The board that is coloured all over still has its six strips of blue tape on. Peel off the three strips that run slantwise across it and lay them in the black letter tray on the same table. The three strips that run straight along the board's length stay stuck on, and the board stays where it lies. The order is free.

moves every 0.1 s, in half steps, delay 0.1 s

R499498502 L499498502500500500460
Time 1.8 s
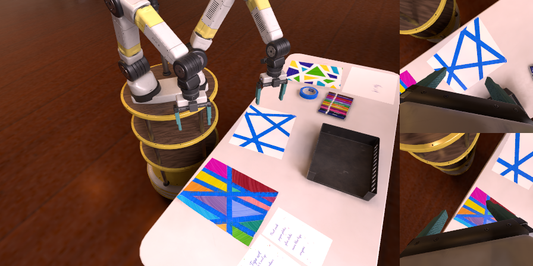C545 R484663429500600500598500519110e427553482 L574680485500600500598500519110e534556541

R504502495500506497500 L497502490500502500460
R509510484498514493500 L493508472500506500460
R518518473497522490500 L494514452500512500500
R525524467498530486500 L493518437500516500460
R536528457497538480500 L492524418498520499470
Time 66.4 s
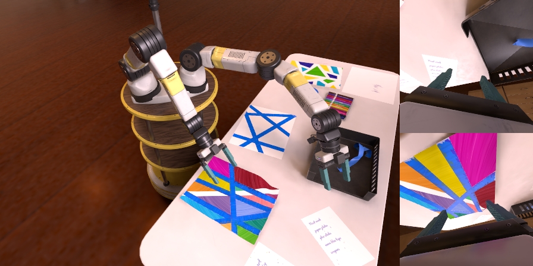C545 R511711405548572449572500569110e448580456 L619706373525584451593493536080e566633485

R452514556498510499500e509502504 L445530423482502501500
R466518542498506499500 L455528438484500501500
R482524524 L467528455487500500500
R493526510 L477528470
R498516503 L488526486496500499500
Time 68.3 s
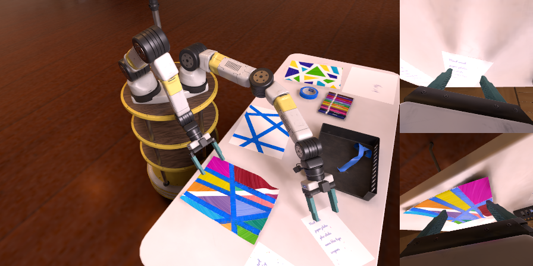C545 R502718416545571445577500564110e451584455 L606720354523576439593500536080e559645475

L498520503
L499518502
L496516502
L496514502
L498510503
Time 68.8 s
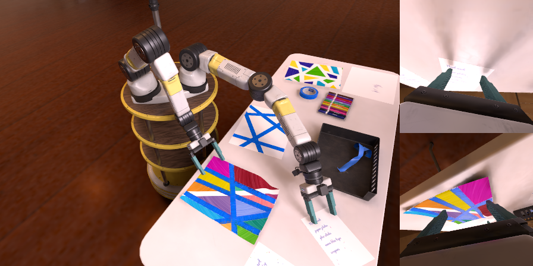C545 R502718416545571445577500564110e451584455 L607726354523576439593500536080e557649474

L496508502
L489504502500498500500
L480504503500496500500
L473504502500492500500
L469504501502490501500
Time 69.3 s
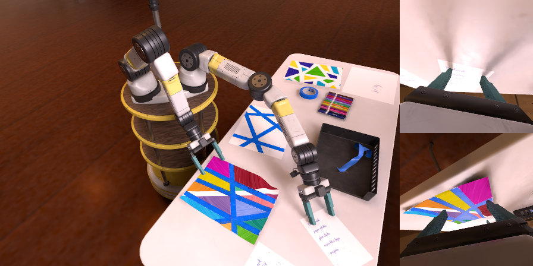C545 R502718416545571445577500564110e451584455 L604727353526575439592500539080e558647474

L459504501502488501500
L452504501502486501500e487474485
L443504499502482501500e480472477
L439504501502480501500e473470472
L433504499502480501500e469474469
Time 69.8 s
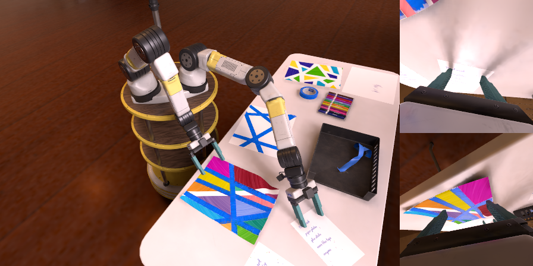C545 R502718416545571445577500564110e451584455 L592727352534575443586500552080e554637469

L433504499500478500500e465484466
L433504499500478500500
L434504500502478501500
L440506499502480501500
L449504501502484501500
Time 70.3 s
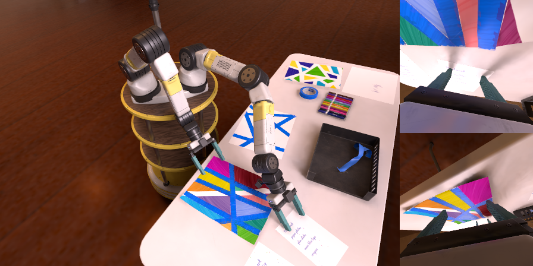C545 R502718416545571445577500564110e451584455 L576727351545575451574500567080e545632462

L459506501502486501500
L466506502502488501500
L469506501502492501500
L475506503502494501500
L483504502500496500500
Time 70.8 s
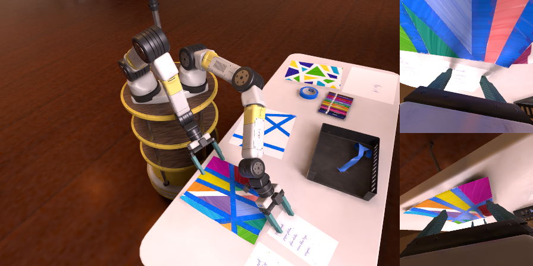C545 R502718416545571445577500564110e451584455 L568727351549575456567500574080e540631458

hold
hold
L495506504502500501500
hold
hold
hold
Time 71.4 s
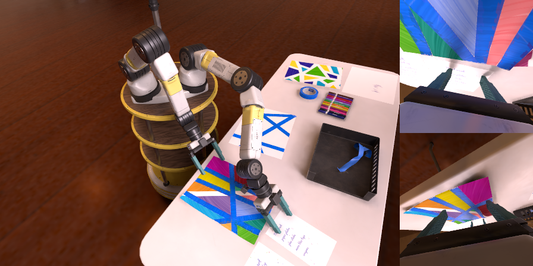C545 R502718416545571445577500564110e451584455 L567727351549575456567500575080e539631457

L496486505
L493464510502500501500e508484509
L483446525504500505500
L471446548509498512460
L453456575514498518500
L441470601517496523500
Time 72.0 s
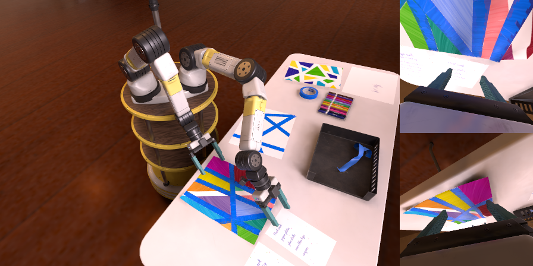C545 R502718416545571445577500564110e451584455 L563717358545580460566501575080e544618464

L431482613521496526500e534446548
L429492617524496528500e532460547
L427498618524494528500e529468545
L427498618524494528500e526474542
L427500618524496528500e524480541
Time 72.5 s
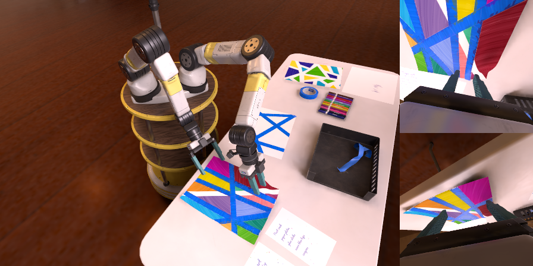C545 R502718416545571445577500564110e451584455 L544714388525594477563502578040e552604478

L429504617523496525500e524486538
L434508606522496524500e523496533
L441510593520496523500e521504526
L454516573517496518500e518510516
L467520553512498511500e512516507
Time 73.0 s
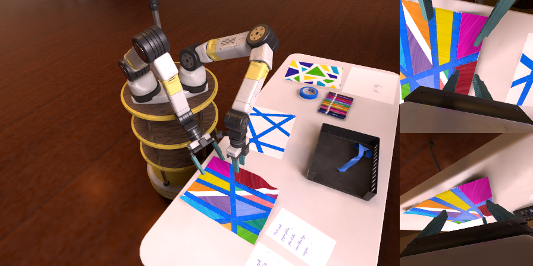C545 R502718416545571445577500564110e451584455 L528716416504600496560501580040e558602487

L481526531507498508500
L492526514
L498516503
hold
L497498500
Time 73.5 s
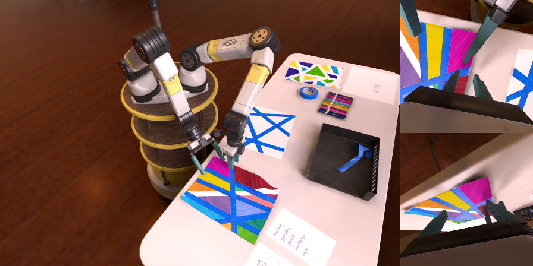C545 R502718416545571445577500564110e451584455 L525721421500600500559500581040e559605486

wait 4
L497500500
hold
hold
hold
R493506502 L499498502
R489516504
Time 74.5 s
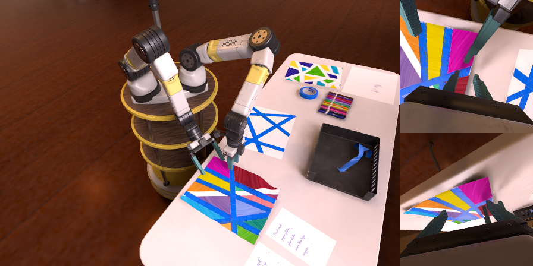C545 R502718416545571445577500564110e451585454 L525722421500600500559500581040e559605486

R491524506
R492528504
R496526502 L499498502
R497522500
R496520502
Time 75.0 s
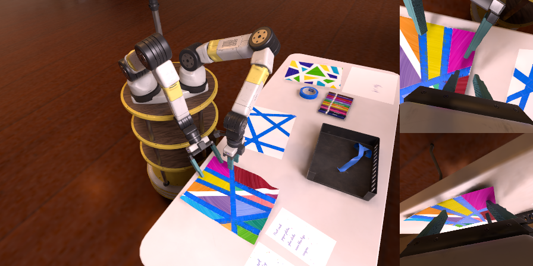C545 R500725417545571445577500564110e453591451 L525722421500600500559500581040e559605486

R496516502
R498514503
R498518503
hold
hold
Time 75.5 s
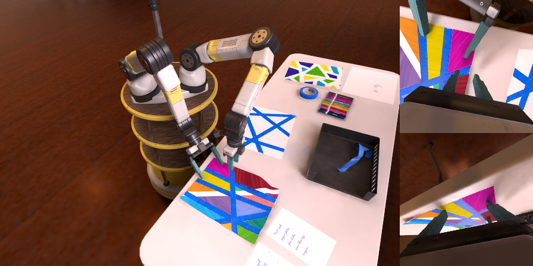C545 R500727417546569445577500564110e453593450 L525721421500600500559500581040e559605486

hold
R498520503
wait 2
L496506502501500498500
L492514501502500497500
L492520501502498497500
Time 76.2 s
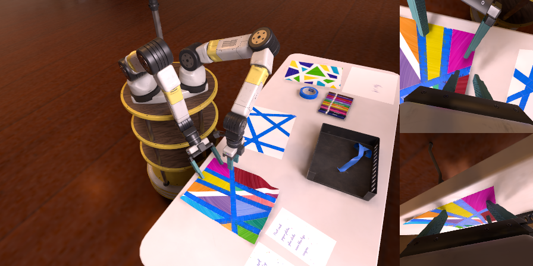C545 R500727417546569444577500564110e453593450 L524723421501600501559499581040e558606484

L493520502502498497500
L496518502
L499516502
L499512502e505518496
L497508500e504516498
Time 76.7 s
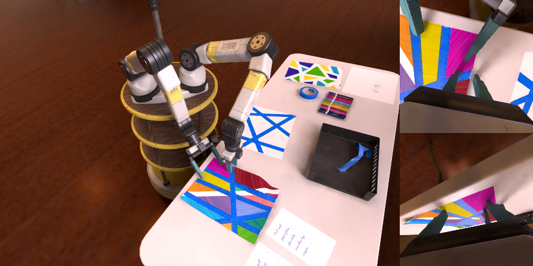C545 R500727417546569444577500564110e453593450 L523728421502600502558497581040e558609482

L498504499e501508496
hold
L499504502
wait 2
L499504502500500500475
hold
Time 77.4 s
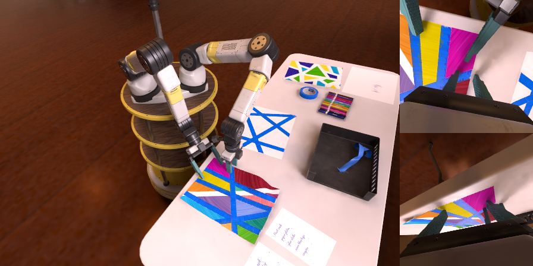C545 R500727417546569444577500564110e453593450 L523728421502600502558497581039e558610482

hold
hold
L499502502
hold
hold
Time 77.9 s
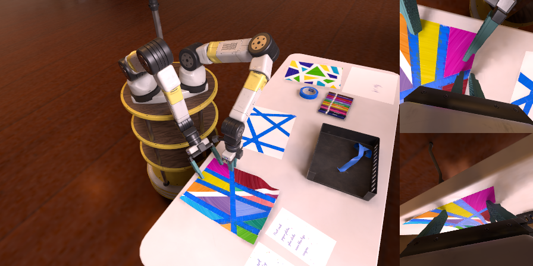C545 R500727416546569444577500563110e453593450 L524728421502600502558497581016e558610482

hold
hold
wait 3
L494502498502502501520
L494502498503502500500
L494502498501500498500
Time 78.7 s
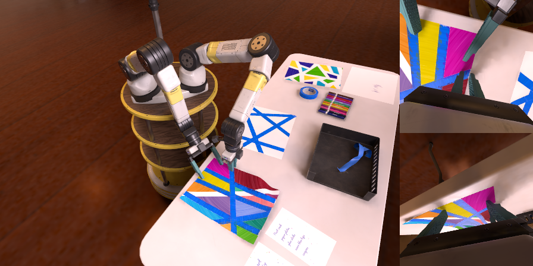C545 R500727416546569444577500563110e453593450 L524728421502600503558496581016e558610481

hold
hold
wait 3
L496504499500502500479
hold
hold
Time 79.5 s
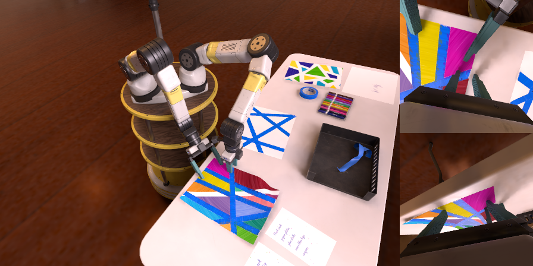C545 R500727416546569444578500563110e453593450 L524728421503600503558495581035e557610481

hold
hold
hold
hold
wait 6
L491500498502500501523
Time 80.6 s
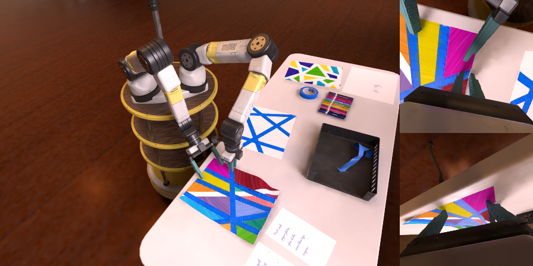C545 R500727416546569444578500563110e453593450 L524728421503600504558495581017e557610481

L488498496503500500500
L488498496
hold
L490500497
L494504501
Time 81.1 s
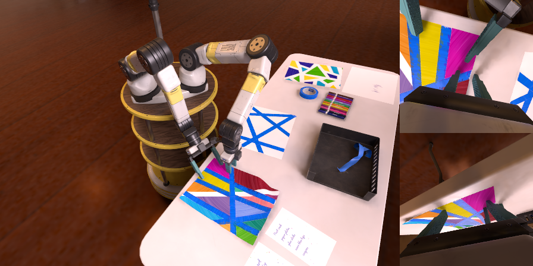C545 R500727416546569444578500563110e453593450 L523728420504600505558494581040e556610479

hold
hold
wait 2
L499504502500500500476
hold
hold
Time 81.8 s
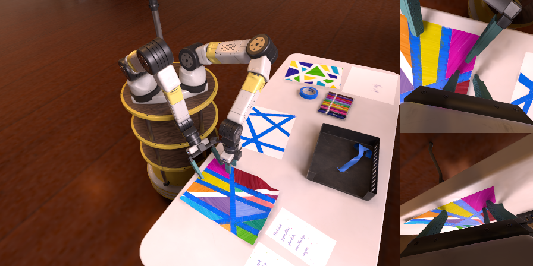C545 R500727416546569444578500563110e453593450 L522728420504600504558494581039e556610480

hold
hold
R500520507
hold
hold
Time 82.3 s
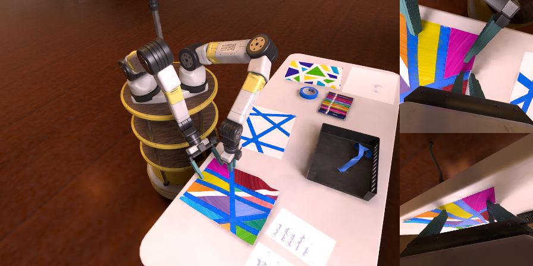C545 R500727416545569444578500563110e453593450 L523728421504600505558494581017e556610480

hold
hold
hold
hold
hold
L492500497500502500523
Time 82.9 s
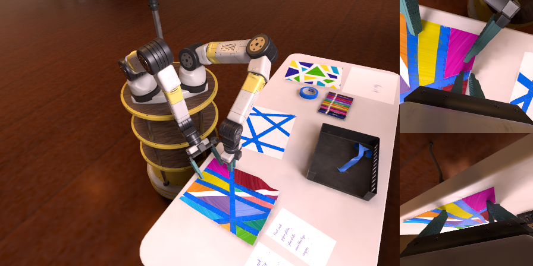C545 R500727416545569444578500563110e453593450 L523728421504600505558493581017e556610480

L492496497503502500500
L491496496503500500500
L492498497500500500500
L497502500
L499504502
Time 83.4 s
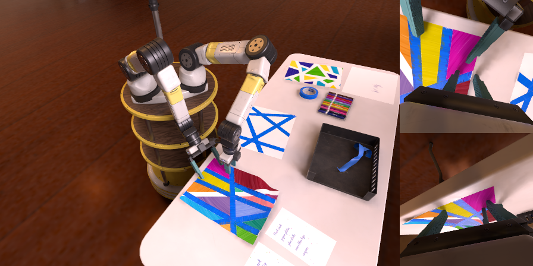C545 R500727416545569444578500563110e453593450 L522728420505600507558492581039e555610478

hold
R500520507505498504500
hold
L500504503
hold
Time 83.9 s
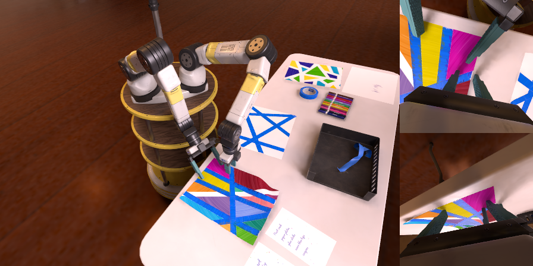C545 R500727416545569444578500563110e453593450 L522728420504600506558492581040e555610478

L499504502500500500475
hold
L500504503501500498500
hold
hold
hold
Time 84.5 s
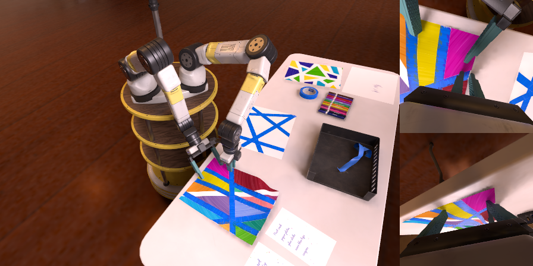C545 R500727416545569444578500562110e454593450 L523728421505600507558491581016e555610478

hold
hold
hold
hold
hold
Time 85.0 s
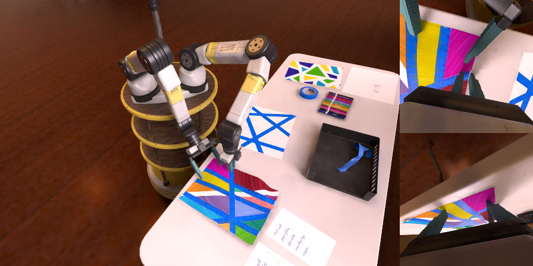C545 R500727416545569444578500562110e454593450 L523728421506600507558491581016e555610478

hold
hold
L495502496500500500518
L495502496503500500500
hold
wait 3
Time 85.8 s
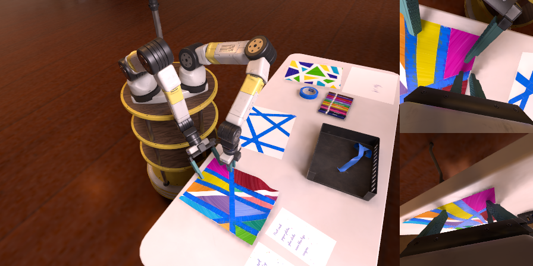C545 R500727416545569443578500562110e454593450 L523728421506599509558489581034e554610477

hold
hold
hold
hold
hold
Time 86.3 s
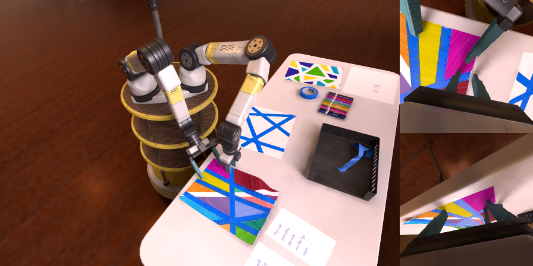C545 R500727416545569443578500562110e454593450 L522728420506599508558490581033e555610477

hold
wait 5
L497504500500500500482
hold
hold
hold
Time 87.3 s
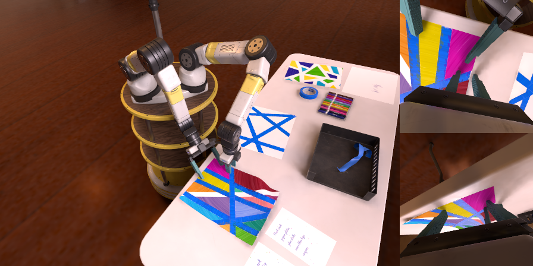C545 R500727416545569443578500562110e454593450 L522728420506599508558490581033e555610477

hold
L497502500500502500497
hold
L499502502500500500500
hold
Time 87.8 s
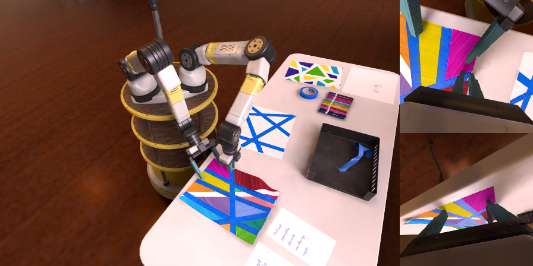C545 R500727416545569443578500562110e454593450 L522728420506599508558490581014e554610477

hold
L498500503
L499498502500500500493
L499498502500500500493
L499498502500500500493
hold
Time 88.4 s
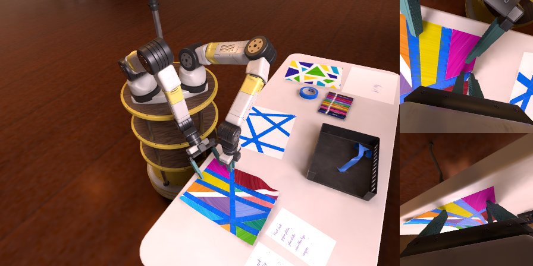C545 R500727416545569443578500562110e454593450 L522728420506599508558490581004e554610477

L497498500500500500495
hold
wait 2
L496498495
L497494488
L496492482
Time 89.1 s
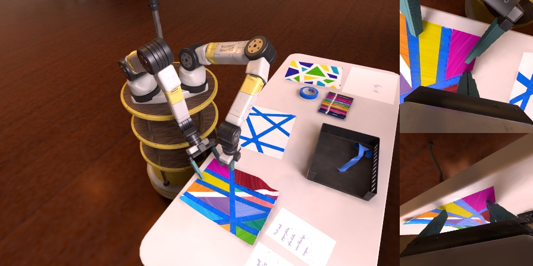C545 R500727416545569443578500562110e454593450 L522728420506599509558489581001e554610476

L496492479
L495494476e496512489
L498496473e496514489
L500496470496500499500e493512487
L499496469e491512486
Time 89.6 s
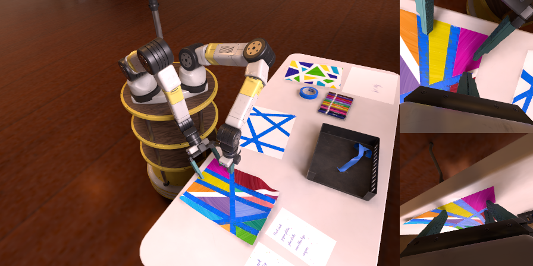C545 R500727416545569443578500562110e454593450 L522726414506599509558490581001e552612474

L501496463496500499500e489514484
L506496459494500498500e491514486
L513496460491500498500
L516498462491502498500
L511498476493502500500
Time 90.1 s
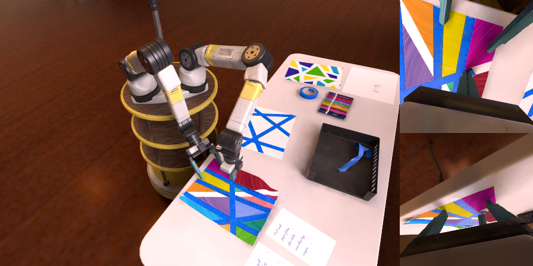C545 R500727416545569443578500562110e454593450 L524726403507600503558493581001e550615471

L502498494496500499500
hold
hold
hold
hold
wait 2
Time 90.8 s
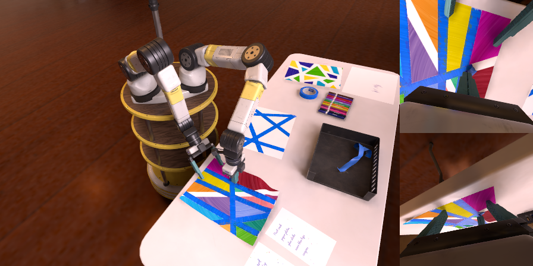C545 R500727416545569444578500563110e454593450 L525726401507600501558495581001e550614471

L510498490496500499500
L522496481491500498500
L534494478487500497500
L541492476484502495500
L542492474481502495500e517498518
L544492468476500492500e517498521
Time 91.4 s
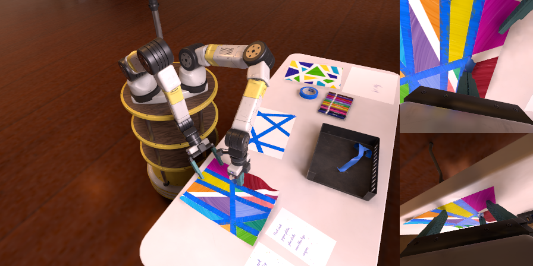C545 R500727416545569444578500563110e454593450 L533725396510599491559502581001e553613474

L544490458472500491500
L540488450469502491500
L537490448467502490500
L535490451468500489500
L529490459473500489500
